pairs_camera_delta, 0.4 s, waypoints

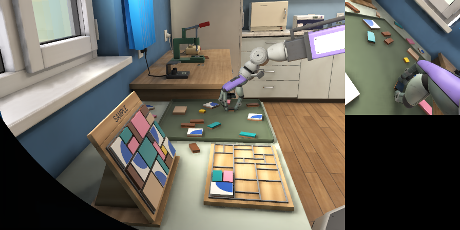R 242 -33 1276, 4 94 34, -100 3 5, 25, tips 15 27 122, 24 67 123, 7 67 123, -9 31 78, -19 32 71. Base. Camera 1205, -4 -94 -33

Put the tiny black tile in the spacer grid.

position x=+0 y=+1 z=+0 grip=-19 thumb thumb_x=+0 thumb_y=+8 thumb_z=-2 index index_x=+0 index_y=-6 index_z=-1 middle middle_x=+0 middle_y=-6 middle_z=-1 ring ring_x=+0 ring_y=-1 ring_z=-3 little little_x=+1 little_y=-1 little_z=-1 | base forward=+0 left=+0 turn_left=+0.0
